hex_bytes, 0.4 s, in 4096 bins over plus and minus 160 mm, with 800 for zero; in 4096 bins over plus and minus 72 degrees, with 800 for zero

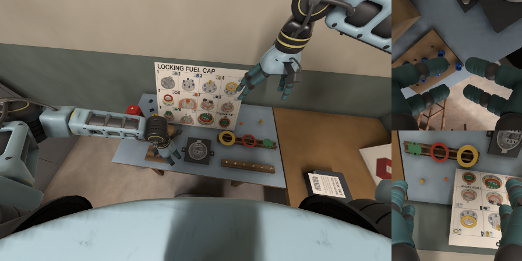R 204 298 308, 0 100 0, -100 0 0, 112, tips 19 -66 131, 19 66 131, -19 66 131, -19 -66 131. L -122 579 208, 0 100 0, 70 0 -71, 15, tips 19 16 109, 19 -16 109, -19 -16 109, -19 16 109. Base. Head 0 60. Camera 635, 0 87 50, 100 0 0

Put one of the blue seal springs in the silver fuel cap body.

8008008008008008000008008008008008008008008008008008008007F98158B87FA803812DCB800800800800800800800800800800800800800800800800800
